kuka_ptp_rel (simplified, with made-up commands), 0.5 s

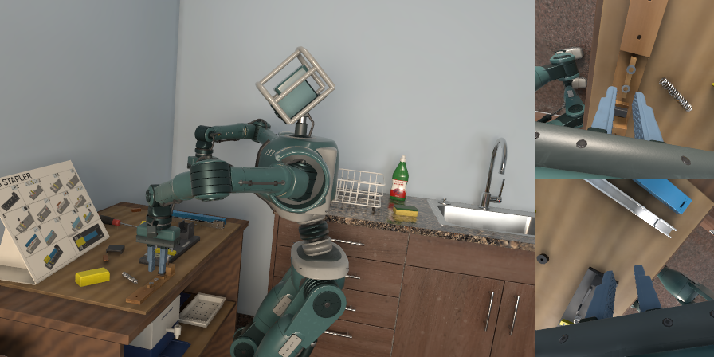R joints 125 72 -119 125 -79 87 -70, 356 -299 182, 0 0 -100, -86 -50 0, 25. L joints 100 49 -117 112 -91 70 -43, 416 215 60, 0 0 -100, 97 -25 0, 22. Torso joints 386. Base. Camera 185 1453 577, -4 -98 -19, -100 3 9

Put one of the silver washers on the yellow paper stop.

R: PTP_REL {A1 -0.10, A2 -0.01, A3 -0.06, A4 0.07, A5 -0.12, A6 -0.12, A7 0.07}
L: PTP_REL {A1 -1.04, A2 -0.25, A3 -0.45, A4 -0.40, A5 -0.97, A6 -0.98, A7 0.16}
SET_torso({t1 1.0})
